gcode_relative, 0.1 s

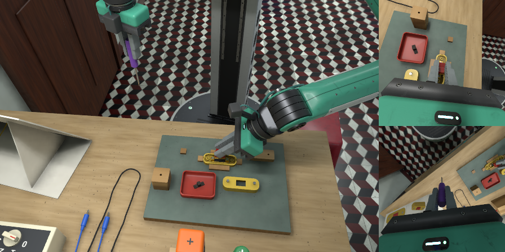R 475 -125 263, -1 0 -100, 25 97 -1, 16. L 554 122 70, 14 -63 -76, -98 -21 0, 14. Camera 993 222 700, -59 -24 -77, -33 94 -4

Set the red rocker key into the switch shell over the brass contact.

T1 G91 G1 X0.0 Y0.0 Z0.0 A0.0 B0.0 C0.0 S0.3
T2 G91 G1 X-7.6 Y-5.9 Z3.0 A0.0 B0.0 C0.0 S0.0
